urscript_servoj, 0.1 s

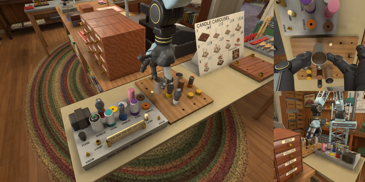R joints 17 31 -6 112 5 36 3, 623 -227 149, 1 0 -100, 87 -50 1, 35, tips 0 -31 175, 30 104 172, 0 27 178, -30 102 173. Torso joints 506. Camera 398 239 560, 44 -59 -68, -82 -58 -3
servoj([0.2982, 0.5459, -0.1055, 1.9616, 0.0941, 0.6263, 0.0601])
rq_move(197)
set_thumb([0.000, -0.031, 0.175])
set_index([0.030, 0.104, 0.172])
set_middle([0.000, 0.027, 0.178])
set_ring([-0.030, 0.102, 0.173])
set_torso([0.506])

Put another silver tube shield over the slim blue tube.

servoj([0.2271, 0.4944, -0.1145, 1.9498, 0.0834, 0.6937, 0.1326])
rq_move(222)
set_thumb([0.000, -0.012, 0.170])
set_index([0.030, 0.100, 0.174])
set_middle([0.000, -0.001, 0.167])
set_ring([-0.030, 0.098, 0.175])
